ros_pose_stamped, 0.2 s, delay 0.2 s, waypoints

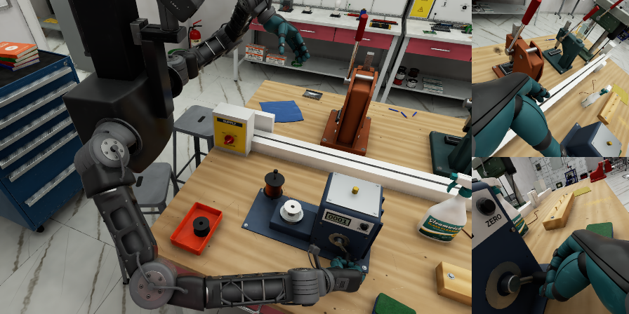R 707 -218 56, 16 80 -57, 98 -20 0, 8, tips 14 27 126, 20 34 101, 4 67 126, -11 47 116. L 473 227 487, 38 -71 -59, -68 -65 34, 96, tips 15 12 123, 21 -106 124, 4 -106 125, -13 -107 122. Base. Camera 473 -715 859, -15 73 -66, 98 20 0
right_pose: {position: {x: 0.7073, y: -0.2181, z: 0.0559}, orientation: {x: -0.686, y: -0.561, z: -0.359, w: 0.292}}
right_gripper: {position: 0.0084}
right_thumb: {thumb_x: 0.0144, thumb_y: 0.0270, thumb_z: 0.1256}
right_index: {index_x: 0.0197, index_y: 0.0339, index_z: 0.1014}
right_middle: {middle_x: 0.0044, middle_y: 0.0670, middle_z: 0.1256}
right_ring: {ring_x: -0.0114, ring_y: 0.0473, ring_z: 0.1165}
left_pose: {position: {x: 0.4730, y: 0.2267, z: 0.4866}, orientation: {x: 0.847, y: -0.283, z: 0.327, w: 0.310}}
left_gripper: {position: 0.0960}
left_thumb: {thumb_x: 0.0150, thumb_y: 0.0120, thumb_z: 0.1231}
left_index: {index_x: 0.0211, index_y: -0.1056, index_z: 0.1242}
left_middle: {middle_x: 0.0040, middle_y: -0.1062, middle_z: 0.1253}
left_ring: {ring_x: -0.0126, ring_y: -0.1069, ring_z: 0.1215}
base: {forward: 0.0000, left: 0.0000, turn_left: 0.000}

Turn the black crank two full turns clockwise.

right_pose: {position: {x: 0.6447, y: -0.2055, z: 0.0529}, orientation: {x: -0.683, y: -0.566, z: -0.356, w: 0.293}}
right_gripper: {position: 0.0055}
right_thumb: {thumb_x: 0.0150, thumb_y: 0.0287, thumb_z: 0.1248}
right_index: {index_x: 0.0187, index_y: 0.0300, index_z: 0.0981}
right_middle: {middle_x: 0.0044, middle_y: 0.0669, middle_z: 0.1256}
right_ring: {ring_x: -0.0118, ring_y: 0.0474, ring_z: 0.1160}
left_pose: {position: {x: 0.4727, y: 0.2269, z: 0.4865}, orientation: {x: 0.847, y: -0.282, z: 0.327, w: 0.310}}
base: {forward: -0.0006, left: 0.0001, turn_left: 0.000}
